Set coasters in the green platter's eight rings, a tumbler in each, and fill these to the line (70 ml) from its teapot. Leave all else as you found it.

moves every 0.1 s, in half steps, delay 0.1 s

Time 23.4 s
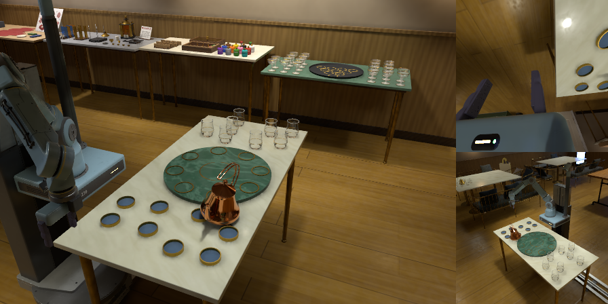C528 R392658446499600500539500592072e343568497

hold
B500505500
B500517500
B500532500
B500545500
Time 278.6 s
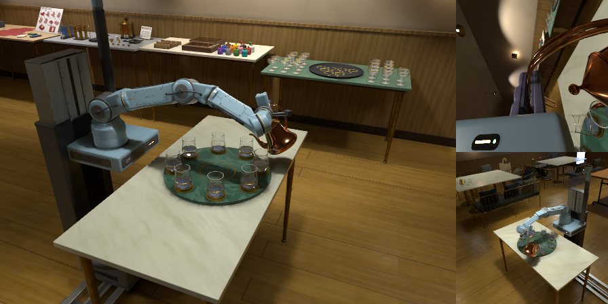C528 R544633614529496595532595495006e459614602

hold
hold
hold
hold
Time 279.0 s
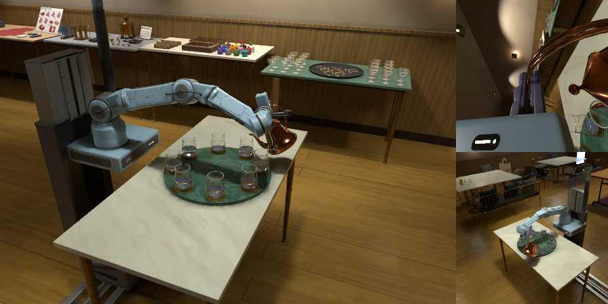C528 R544633614529496595532595495006e459614602

hold
hold
hold
hold
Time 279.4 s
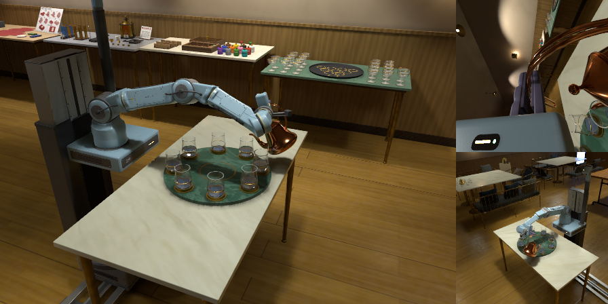C528 R544633614529496595532595495006e459614602

hold
hold
hold
hold
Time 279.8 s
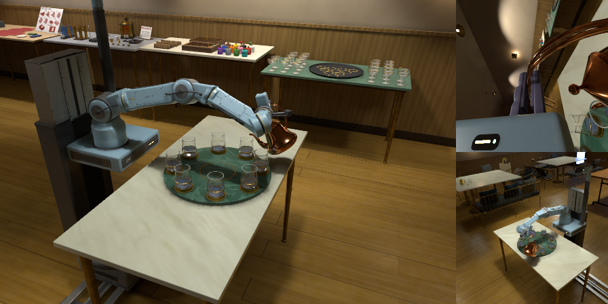C528 R544633614529496595532595495006e459614602

hold
hold
hold
hold
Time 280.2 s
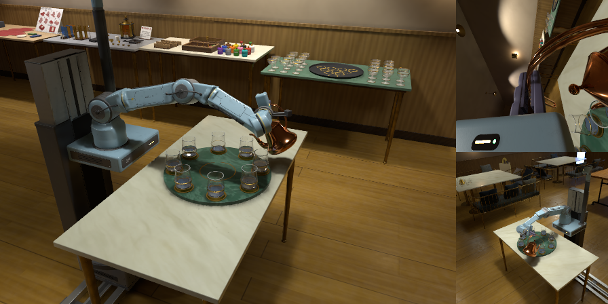C528 R544633614529496595532595495006e459614602

hold
hold
hold
R496478502500502498500
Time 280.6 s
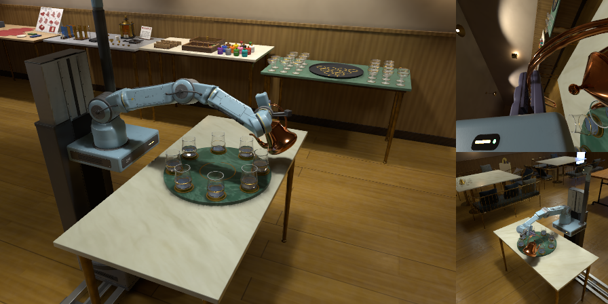C528 R544633614529496595532595495006e459614602

R492458503500508498500
R483446508500516496500
R477448511498522498500
R469450512498528498500
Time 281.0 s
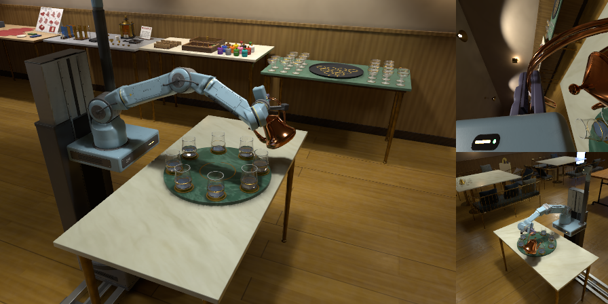C528 R542625615538495593532594492006e456604605

R463454513498532498500
R459462509498532498500
R458470505500530498500e451422546
R453482498500530498500
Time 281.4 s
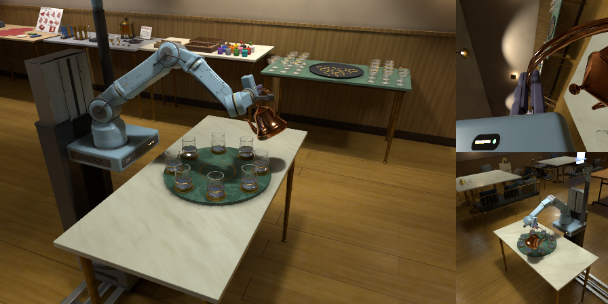C528 R534616617558496581529594484006e445582614

R443488495498532498500
R432494488498534498500
R425506483498536500500
R423518483498536500500
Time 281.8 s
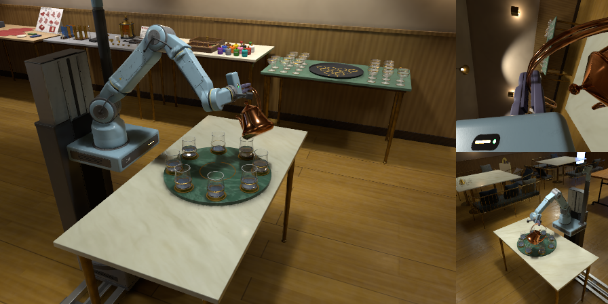C528 R520615615577496564524594476006e433567622

R424530485498536498500
R428542489498534498500
R434552490498534500500e488492518
R445550493498530500500
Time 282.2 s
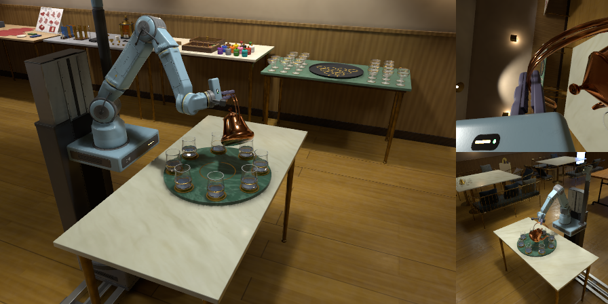C528 R502624612592497538515594470006e423559626

R453546496498524498500
R465534496498518498500
R478522499498512498500
R487504512490506497500
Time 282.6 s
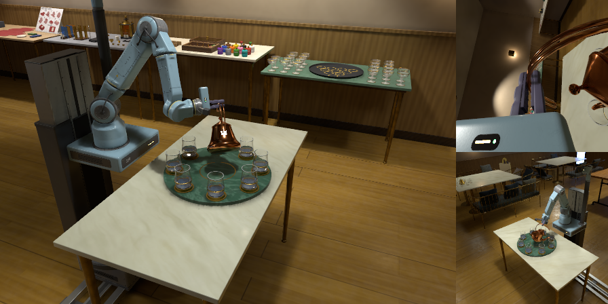C528 R495632611597497525511594467006e425560628

R493492525477502497500
R496486533469500496500
R496486533465500496500
R497490523463500496500
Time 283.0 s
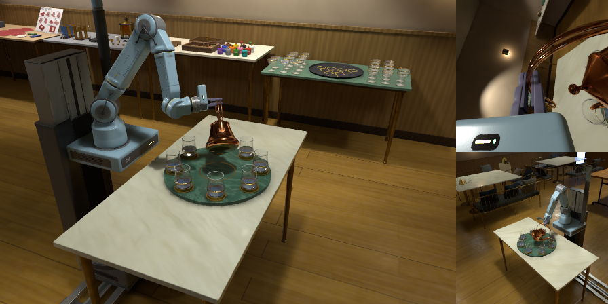C528 R493631616597499523512587452006e422558631

R498494514461500495500
R499496510461500495500
R499496510463500496500
R499494508469500496500
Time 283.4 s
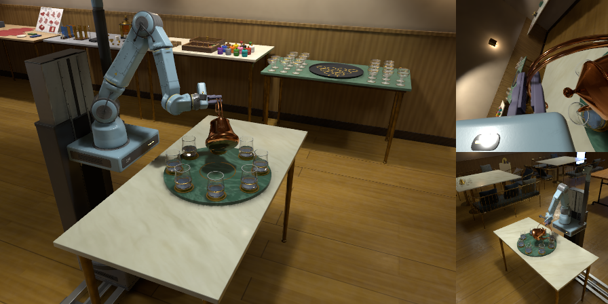C528 R493630620597503523514571431009e419556635

R499496508477500497500
R499496508486500498500
R499496506490500499500
hold
